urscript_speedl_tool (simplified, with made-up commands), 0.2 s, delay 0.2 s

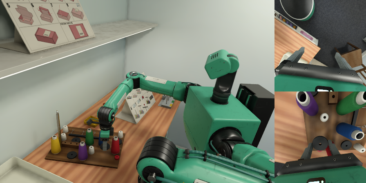R -122 784 891, -1 100 -1, -6 1 100, 55. L 64 496 294, 0 100 0, 6 0 -100, 110. Base. Camera 881, 4 43 90, 100 -8 0

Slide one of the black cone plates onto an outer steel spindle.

right: speedl(in_tool([-0.074, 0.103, -0.201, 0.00, 0.00, 0.00]), a=5)
right: rq_move(151)
left: speedl(in_tool([0.000, 0.000, 0.000, 0.00, 0.00, 0.00]), a=5)
left: rq_move(0)
set_base([0.000, 0.000, 0.00])
